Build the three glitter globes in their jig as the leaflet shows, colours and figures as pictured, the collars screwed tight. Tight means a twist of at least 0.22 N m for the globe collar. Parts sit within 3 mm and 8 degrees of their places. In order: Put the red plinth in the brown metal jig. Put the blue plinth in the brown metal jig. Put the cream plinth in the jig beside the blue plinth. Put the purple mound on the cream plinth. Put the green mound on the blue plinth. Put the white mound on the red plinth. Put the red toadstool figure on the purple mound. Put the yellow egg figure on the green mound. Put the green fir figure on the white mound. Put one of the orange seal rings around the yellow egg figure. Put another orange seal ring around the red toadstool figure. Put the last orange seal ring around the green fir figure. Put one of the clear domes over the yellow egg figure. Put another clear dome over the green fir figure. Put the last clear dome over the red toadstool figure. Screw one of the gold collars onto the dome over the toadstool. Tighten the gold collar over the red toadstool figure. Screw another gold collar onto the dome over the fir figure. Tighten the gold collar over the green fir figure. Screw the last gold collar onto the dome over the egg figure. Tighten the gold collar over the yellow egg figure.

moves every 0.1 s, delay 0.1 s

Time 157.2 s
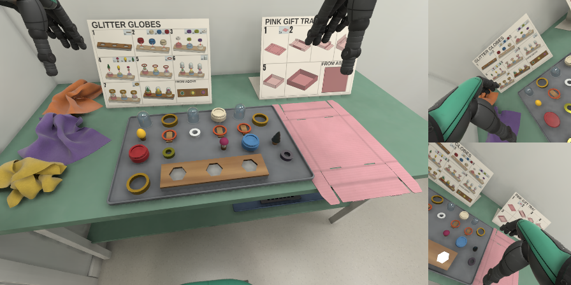C549 R548530328500600501492499600096t515488623i521606624m504606625r487607622l472604602e613491245 L428540339500600499508499400096t515512623i521394624m504394625r487393622l472396602e400557271 E495538

hold
R500504500 L500504500
R500512501e499508501 L500512501e498511501
R500520502499500500500e499517502 L500521502499500500500e495518503
R500523502e500525503 L500524501e492522505
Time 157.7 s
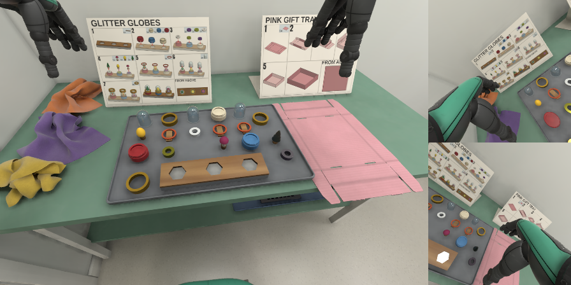C549 R549532328500600500492499600096t515488623i521606624m504606625r487607622l472604602e613489244 L428541338500600499508499400096t515512623i521394624m504394625r487393622l472396602e400556270 E495538

R500515501500500500500e501523501 L500515500500500500500e492516505
R500505498501500500500e501513498 L500504498501500500500e494507503
R500498496
L500496497
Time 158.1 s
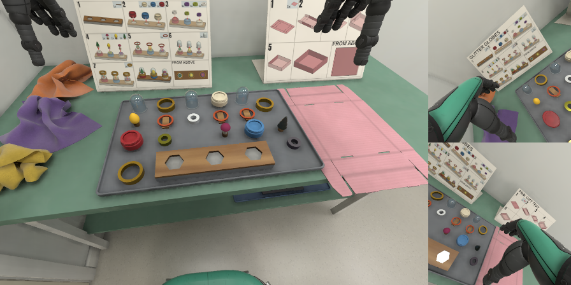C552 R549528323500600500492499600096t515488623i521606624m504606625r487607622l472604602e613489239 L429537334500600499508499400096t515512623i521394624m504394625r487393622l472396602e398554267 E495538

R500500498
hold
hold
hold
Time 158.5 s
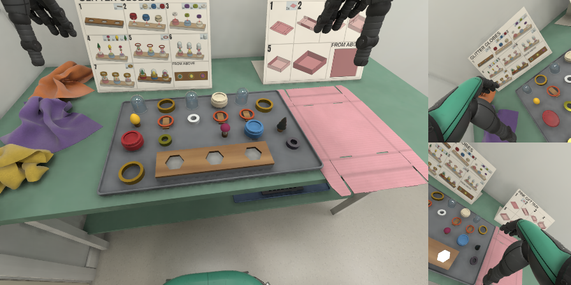C551 R549528323500600501492499600096t515488623i521606624m504606625r487607622l472604602e613489240 L429537334500600499508499400096t515512623i521394624m504394625r487393622l472396602e397554268 E495538

Li501500500r500505501
Lm501500500r500528499l501515506
Li502500500m502500500r501560478l505546502
Lr502559452l507563478
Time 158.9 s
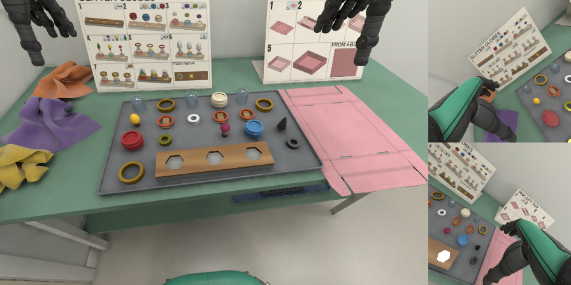C551 R549528323500600501492499600096t515488623i521606624m504606625r487607622l472604602e613489240 L429537334500600499508499400096t515512623i522395624m504394625r487412622l472405606e397554268 E495538

Lr504534447l506547454
Lr502508466l504519457
Ll500500479
Ll500498495
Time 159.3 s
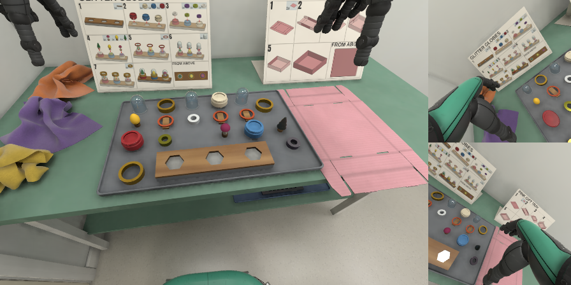C551 R549528323500600501492499600096t515488623i521606624m504606625r487607622l472604602e613489240 L429537334500600499508499400096t515512623i523394624m506394625r490460567l479462564e397554268 E495538

Ll500500498
Ri501500500r500495501 Ll501500498
Rm501500500r500472499l501485506
Ri502500500m502500500r501440477l505454502
Rr502441452l507437478
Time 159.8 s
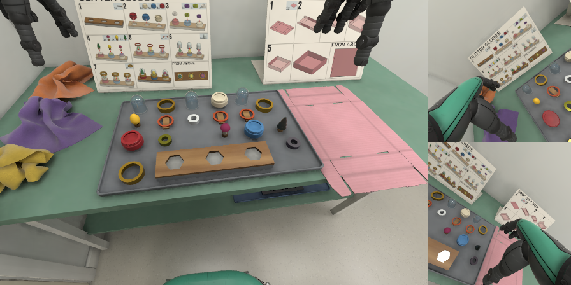C551 R549528323500600501492499600096t515488623i522605624m504606625r487588622l472595606e613489240 L429537334500600499508499400096t515512623i523394624m506394625r490460566l479461560e397554268 E495538

Rr505466447l506453454
Rr503492468l504481457
Rr500500492l500499478
Rr500500498l501500496
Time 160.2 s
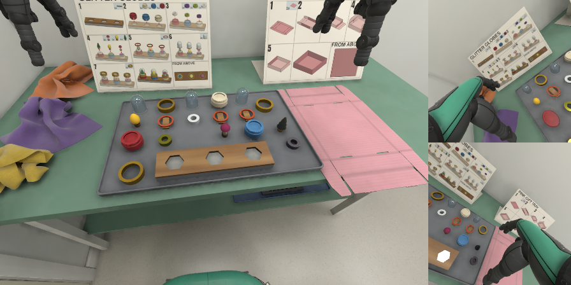C551 R549528323500600501492499600096t515488623i523606624m506606625r491540568l478538563e613489240 L429537334500600499508499400096t515512623i523394624m506394625r490460566l479461560e397554268 E495538

Rt500504501i501493501m500496500r499500498l501500498 L500502498500499500500t500496501i501507501m500504500
Rt500510501i501487501m500490500 L499508492500498500500t500490501i501513501m500510500e490502489
Rt500511501i500487501m500488500l500501498 L498517485500493500500t500489501i500513501m500512500e481502479
Rt500506500i500495500m500489500 L497525478500485500500t500494500i500505500m500511500e475501472
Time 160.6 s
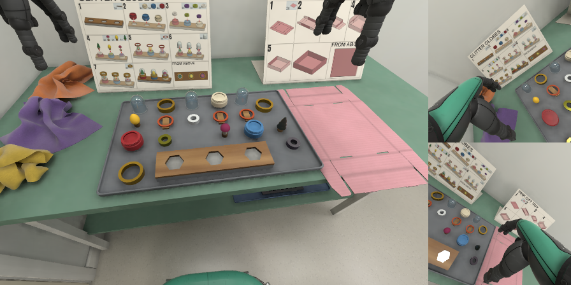C551 R549528323500600500492499600088t515495624i524595626m506599625r490540567l479539560e613489240 L428540332500600499510499401088t515505624i524405626m506401625r490460566l479461560e396554266 E495538

Rt500505500i500497500m500495500 L497531473500476500500t500495500i500503500m500505500e474498470
Ri500499500m500499500 L497534469500468500500i500501500m500501500e475491470
Rt500513501i500494500m500496500r500501498l500500498 L497534469500465500500t500487501i500506500m500504500r500500498l500500498e476480472
Rt500502500i500499500m501499500r500500499l500500499 L497532471500468500500t500498500i500501500m500501500r500500499l500500499e479472476
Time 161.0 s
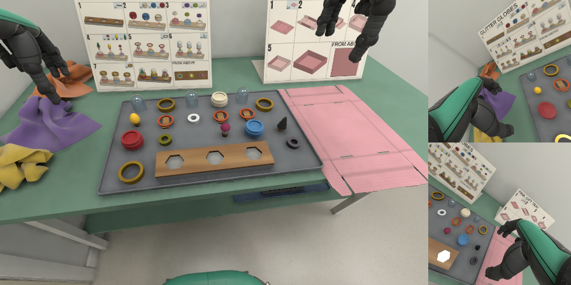C551 R549528323500600501492499600075t515501624i524591626m506592625r490540566l479539560e613489240 L427552321500600500545500411076t515499624i524409626m506408625r490460566l479461560e386553254 E495538

Ri500501500 L496528476500475500500i500499500e483472480
Rr500500501l500500501 L497521482500485499500r500500501e488479484
L498514488500493499500e493488488
L499507494e497495494
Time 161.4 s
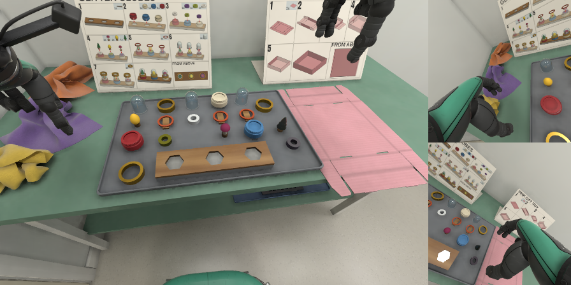C551 R549528323500600500492499600073t515503624i524591626m507591625r490540566l478539559e613489240 L426563312500600501570501428073t515497624i524409626m506409625r490460566l479461559e379543245 E495538

Rl501500500 L500501498
L500499500499500500500
L500499500
hold
